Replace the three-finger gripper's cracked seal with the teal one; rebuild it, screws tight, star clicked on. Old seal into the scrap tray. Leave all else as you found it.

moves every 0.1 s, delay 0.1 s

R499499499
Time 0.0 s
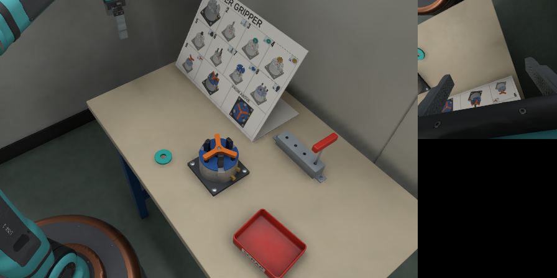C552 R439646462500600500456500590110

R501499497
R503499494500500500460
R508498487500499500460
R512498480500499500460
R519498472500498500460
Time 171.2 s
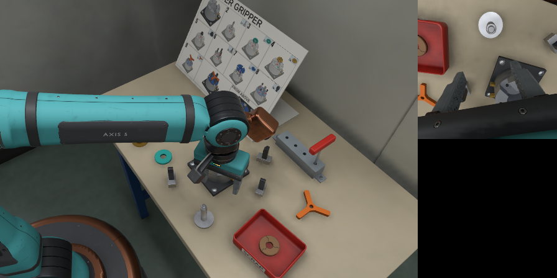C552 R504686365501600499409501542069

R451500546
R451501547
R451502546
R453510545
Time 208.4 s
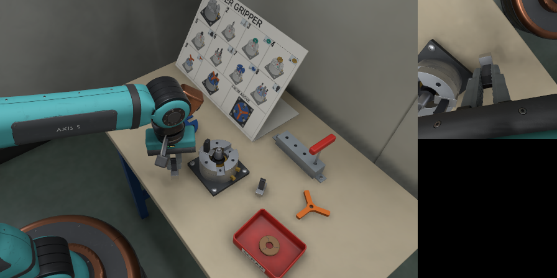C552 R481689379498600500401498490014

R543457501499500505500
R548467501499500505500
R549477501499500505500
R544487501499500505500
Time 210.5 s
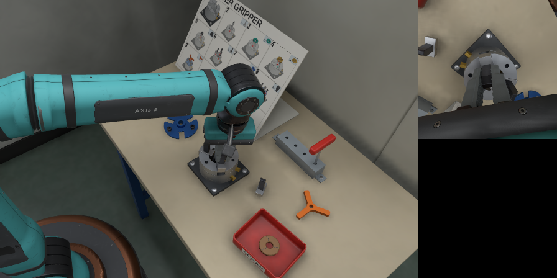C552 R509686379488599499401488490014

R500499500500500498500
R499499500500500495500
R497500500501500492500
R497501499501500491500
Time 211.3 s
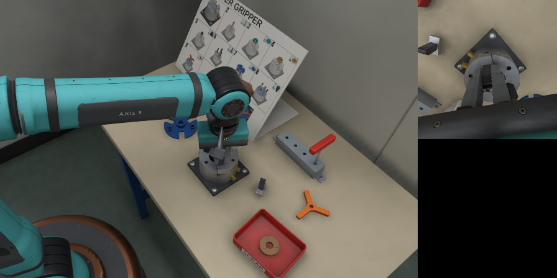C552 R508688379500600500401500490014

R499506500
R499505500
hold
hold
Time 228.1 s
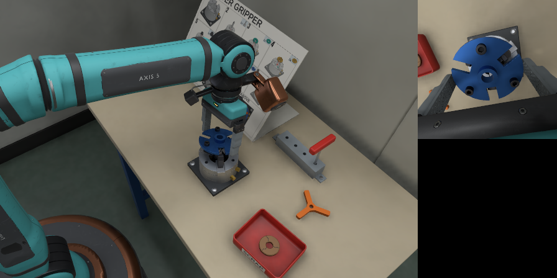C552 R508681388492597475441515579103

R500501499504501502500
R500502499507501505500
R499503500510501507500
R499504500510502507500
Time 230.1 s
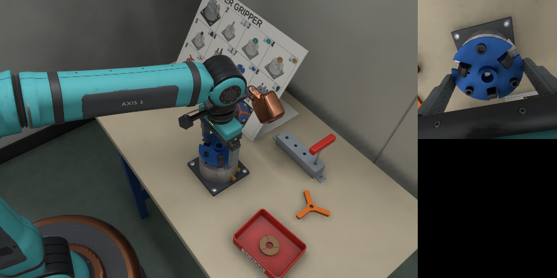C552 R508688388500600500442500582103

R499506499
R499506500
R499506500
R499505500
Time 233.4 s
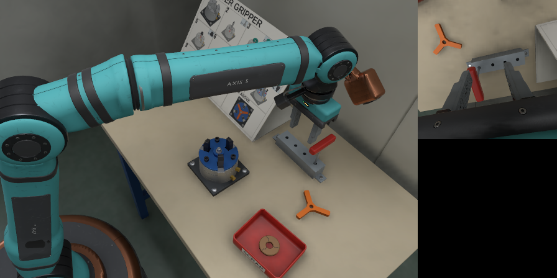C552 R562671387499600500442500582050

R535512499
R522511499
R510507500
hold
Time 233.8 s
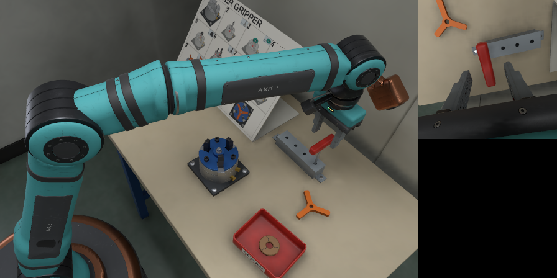C552 R573675387500600500442500582050

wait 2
R499499500
hold
R498502500501500499500
R497505500502501497490
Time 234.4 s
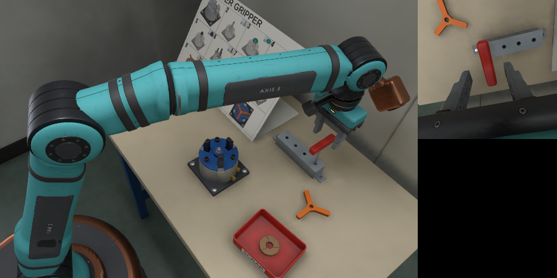C552 R573675387500600500442500582050

R497513500
R498521500
R499528500
R499530500
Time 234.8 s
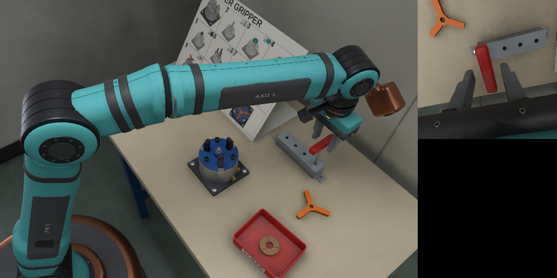C552 R572682387502600502443500582040

R499525500
R499518500
R499510500
hold
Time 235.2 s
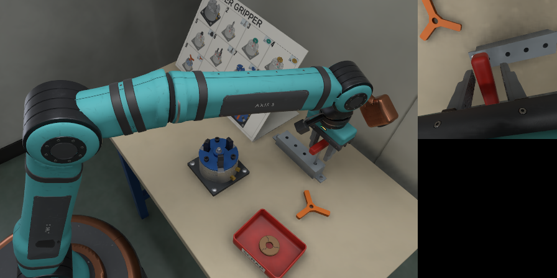C552 R572690387502600502443500582040

hold
hold
R499498500500500500460
hold
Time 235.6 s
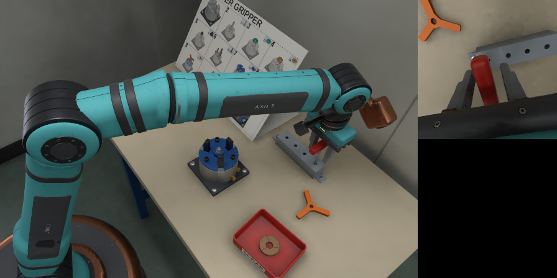C552 R572690387502600502443500582032

hold
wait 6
R498498501
hold
hold
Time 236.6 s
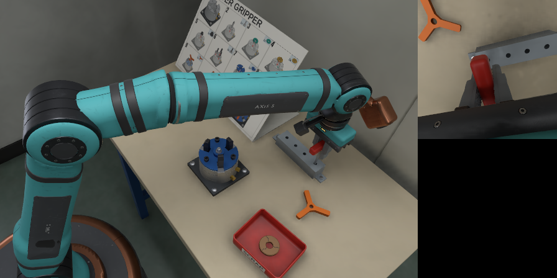C552 R572690387502600502443500582017

hold
R499497500
R499494501499500501500
R500490501499500502500
R500487501499500502500
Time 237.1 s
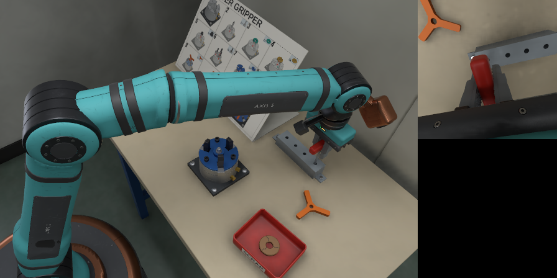C552 R572689387502600501443500582017

R500484500
R499479500
R499468500
R498456500499499500500
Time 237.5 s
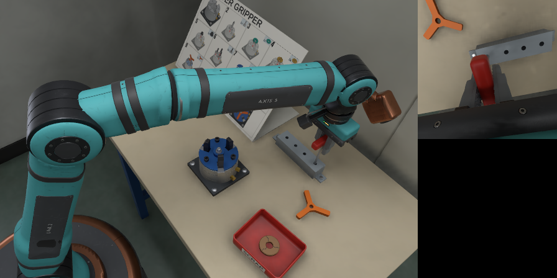C552 R573684387500600501443500582017

R493449500499492500500
R485450500500483500500
R473461499500469500500
R463474498500456500500
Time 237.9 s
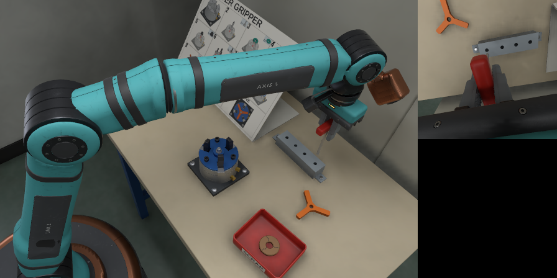C552 R570667387500600500433500574017

R455487498500445500500
R451494498500439501500
R449498498500437501500
R448499498500436501500
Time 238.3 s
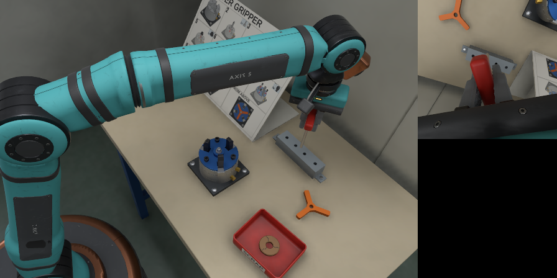C552 R555663386500600500401500517017

R448499498500436500500
R448498497500436500500
R449498497500436501500
R449499497500437501500
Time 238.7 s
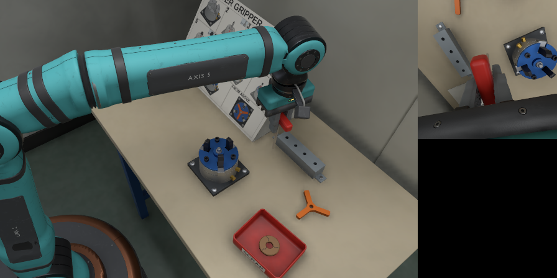C552 R537663385501600500418501443017

R452499498500440501500
R456500498500446501500
R466502498499459501500
R477506499499472500500
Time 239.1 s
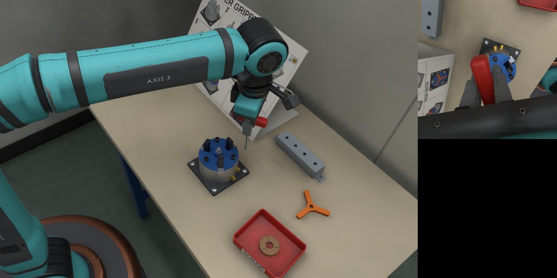C552 R521663384500600500476501403017

R488505500500485500500
hold
hold
hold
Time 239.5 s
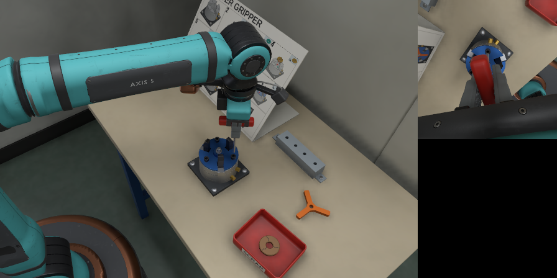C552 R517665384500600500494500400017

R499503499
R499507498
R499509498
R499508499500499500500
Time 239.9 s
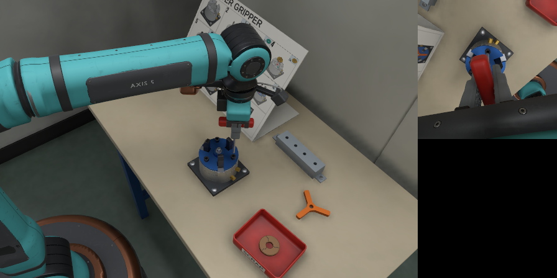C552 R517667384500600500494500400017

R499508500
R499507500500501500500
R499504500500508500500
R499501500500517500500
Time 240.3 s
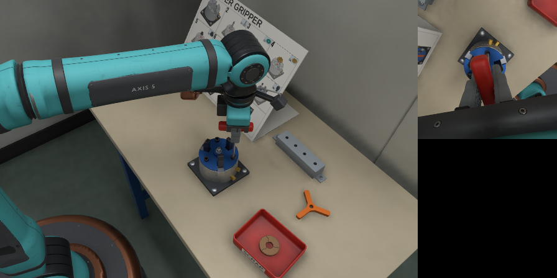C552 R517670384500600500494500400017

R499499499500535500500
R499499499500552500500
R499499499500563500500
R499499499500567500500
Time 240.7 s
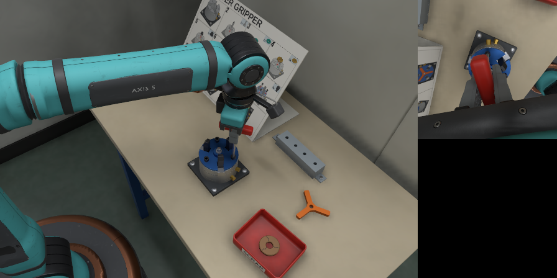C552 R517670384500600500450500413017

R499499500500568500500
R499499499500568500500
R499499499500568500500
R499499499500568499500
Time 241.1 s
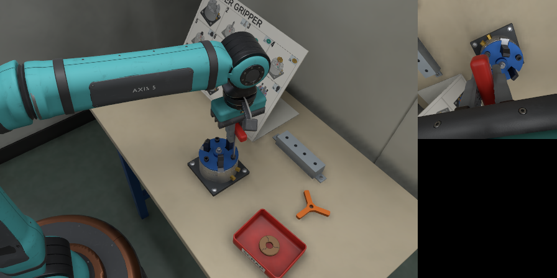C552 R517670384500600500403500478017

R498499500500568499500
R498499500499568499500
R499499500500568500500
R499499500500568500500
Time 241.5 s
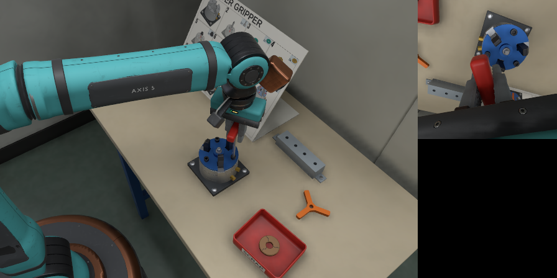C552 R517670384501600500418500557017

R499499499500568500500
R499499500499568500500
R499499500499568500500
R499499500499567500500
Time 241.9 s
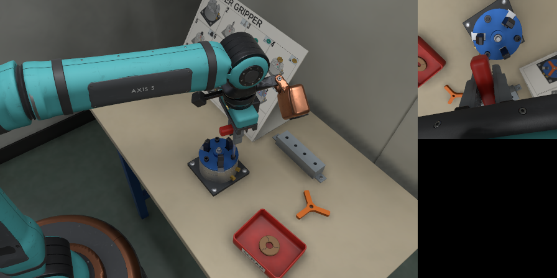C552 R517670384500600500487500599017

R499499500499567500500
R499499499500568500500
R499499499500568500500
R499499499500568500500
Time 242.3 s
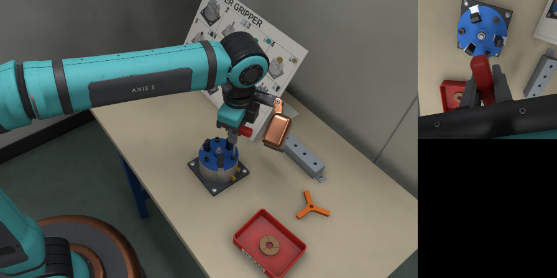C552 R517670384500600500564500577017

R499499500499568501500
R499499500499568501500
R499499500500568501500
R499499499500568500500
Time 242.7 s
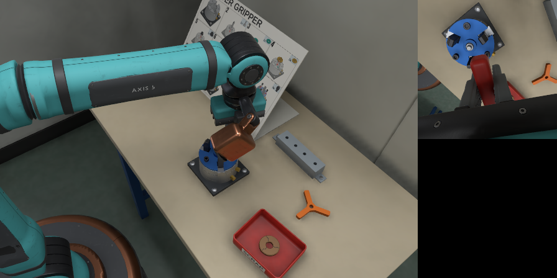C552 R517670384500600499600500504017

R499499499500566500500
R499497499500547501500
R499494499500520501500
R499492499500486501500
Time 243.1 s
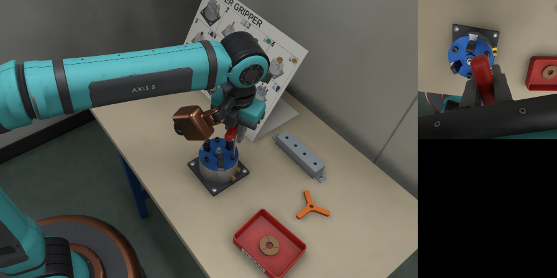C552 R517670384500600500579500439017

R498493500500459500500
R499496500500442500500
R499498500500436500500
R499498500500435500500
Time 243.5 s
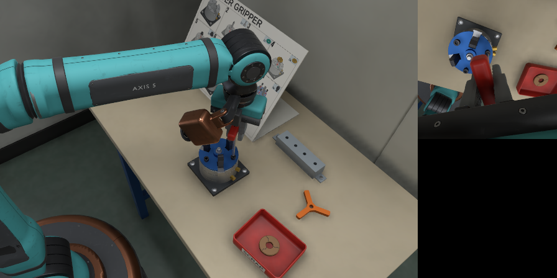C552 R517669384499600500598501483017

R499499500500434499500
R499499500500434499500
R499499499500434499500
R499499499500434500500
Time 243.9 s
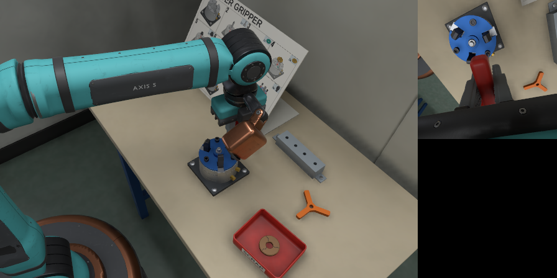C552 R517669384500600499581501559017

R499499499500434500500
R499499500500434500500
R499498500500435499500
R498498500500435500500
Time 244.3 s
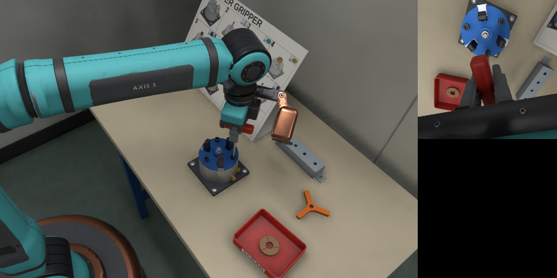C552 R517669384500600499513501599017

R498498499501434500500
R499499499501434500500
R500499499501434500500
R499499500500434500500
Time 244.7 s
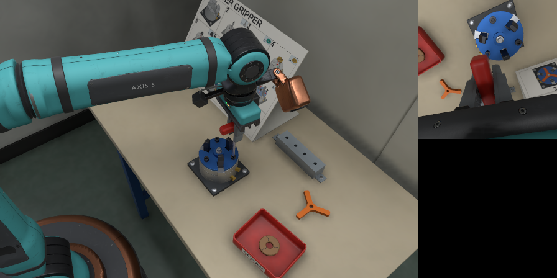C552 R517669384500600500438501578017

R499499500500434500500
R499499500500434500500
R499499500500435501500
R499499500500435501500
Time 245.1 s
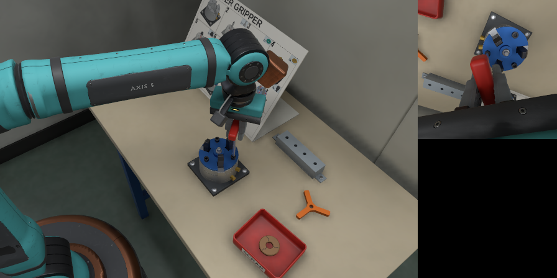C552 R517669384501600500400501509017

R500498500500434501500
R500498499500434500500
R499498499500434500500
R499499500500434501500
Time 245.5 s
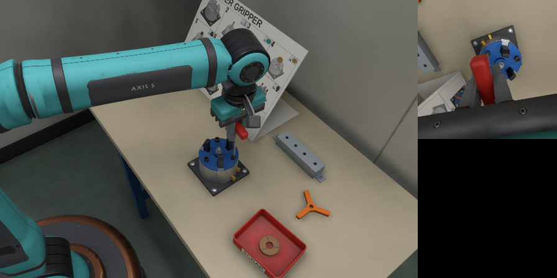C552 R517669384501600500424500435017

R499499500500434501500
R499499500499444501500
R499499500499466500500
hold
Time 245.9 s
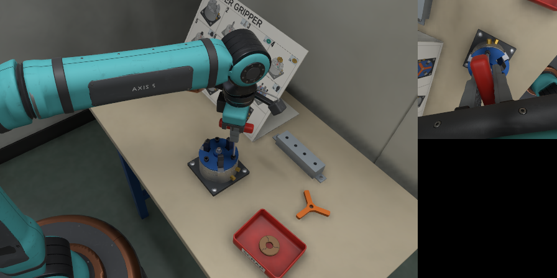C552 R517669384500600500488500401017

R499499500500497500500
hold
hold
hold
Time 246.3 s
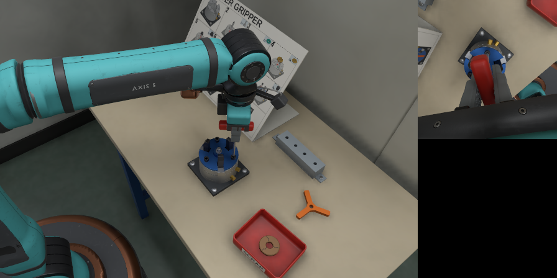C552 R517669384500600500495500400017

R499499500
R499501500
R499503500
R499505500500501500500
R499503500501507500500
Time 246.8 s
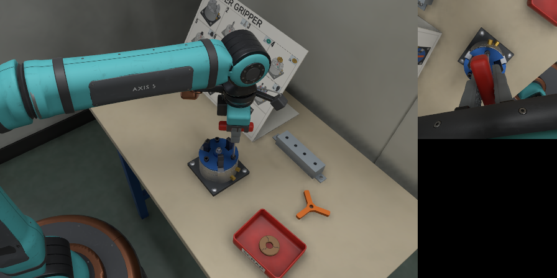C552 R517670384500600500494500400017

R499501500501517500500
R499499500501535500500
R499499500500552500500
R499499500500563500500
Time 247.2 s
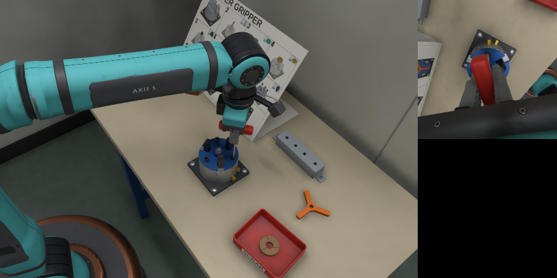C552 R517670384500600500459500409017

R499499500501567500500
R499499500501568500500
R499499500501568499500
R499499500500568499500
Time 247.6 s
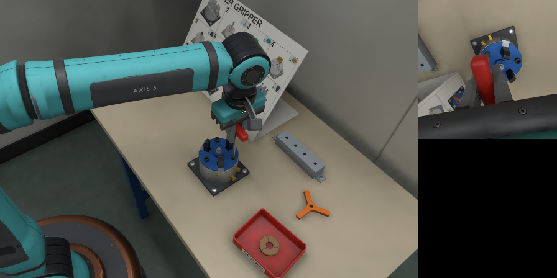C552 R517671384500600500405500468017

R499499500500568499500
R499499500500568499500
R499499500500568500500
R499499500500568499500
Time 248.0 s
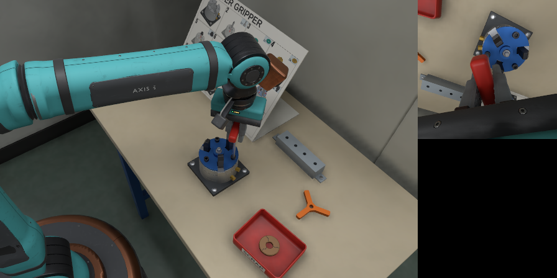C552 R517671384500600500412500548017

R499499500500568499500
R499499500500568499500
R499499500500568500500
R499499500500568500500
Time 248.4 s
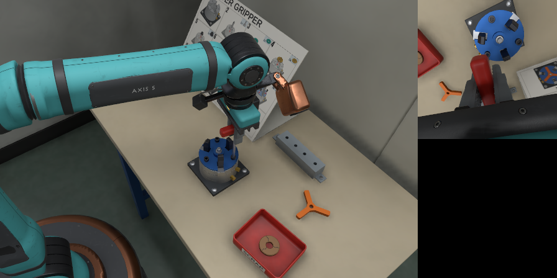C552 R517671384500600500477500597017

R499499500500567500500
R499499500500567500500
R499499500500568500500
R499499500500568500500
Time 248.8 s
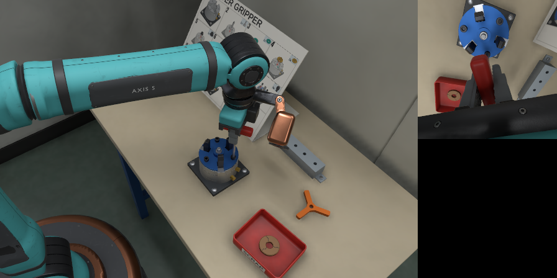C552 R517671384500600500556500583017

R499499500500568501500
R499499500500568501500
R499499500500568501500
R499499500500568501500
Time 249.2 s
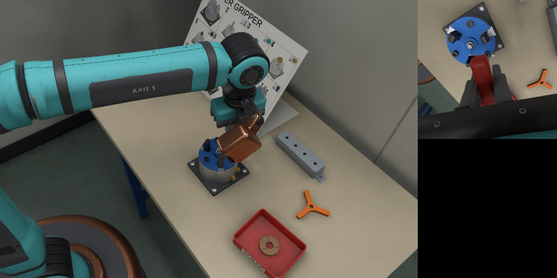C552 R517671384500600500599500515017

R499499500500568500500
R499499500500566501500
R499496500500547501500
R499494500501520501500
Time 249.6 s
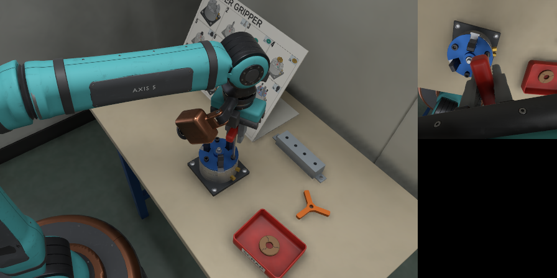C552 R517671384500600499581500442017

R499492500501486500500
R498493500501459500500
R499496500500442500500
R499498500500436500500
